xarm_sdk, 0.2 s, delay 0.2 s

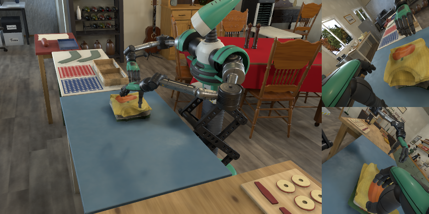R 420 -205 932, 4 24 -97, 10 97 24, 50, tips 15 15 124, 21 79 125, 4 80 125, -12 80 122, -28 82 109. L 533 83 970, 15 -27 -95, -45 84 -31, 93, tips 15 7 124, 21 -101 126, 4 -100 126, -13 -101 122, -27 -99 105. Base. Camera 921 1321 1596, -36 -81 -46, -92 38 4
right.set_servo_cartesian([419.7, -205.0, 931.9, 165.9, 0.7, 174.1])
right.set_gripper_position(441)
right.move_thumb(14.5, 14.6, 124.5)
right.move_index(21.0, 79.2, 125.2)
right.move_middle(3.9, 79.6, 125.2)
right.move_ring(-12.5, 79.5, 121.7)
right.move_little(-28.0, 81.8, 109.3)
left.set_servo_cartesian([533.4, 83.3, 969.6, -162.0, 0.0, -151.5])
left.set_gripper_position(821)
left.move_thumb(14.7, 7.4, 124.5)
left.move_index(21.0, -100.6, 125.7)
left.move_middle(3.8, -100.1, 125.7)
left.move_ring(-12.8, -101.0, 121.6)
left.move_little(-27.4, -99.4, 104.9)
base.move(0.0, 0.0, 0.0)

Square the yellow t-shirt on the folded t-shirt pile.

right.set_servo_cartesian([419.8, -205.2, 932.2, 165.9, 0.7, 174.2])
right.set_gripper_position(444)
right.move_thumb(14.7, 15.2, 124.5)
right.move_index(20.9, 79.6, 125.2)
right.move_middle(3.9, 79.8, 125.2)
right.move_ring(-12.4, 79.0, 121.8)
right.move_little(-28.0, 82.0, 109.3)
left.set_servo_cartesian([504.5, 160.1, 963.2, -159.6, -0.2, -143.4])
left.set_gripper_position(850)
left.move_thumb(14.7, 9.2, 124.1)
left.move_index(20.8, -103.0, 125.6)
left.move_middle(3.8, -103.7, 125.3)
left.move_ring(-12.8, -104.3, 121.6)
left.move_little(-27.6, -102.9, 103.2)
base.move(0.0, 0.1, 0.0)
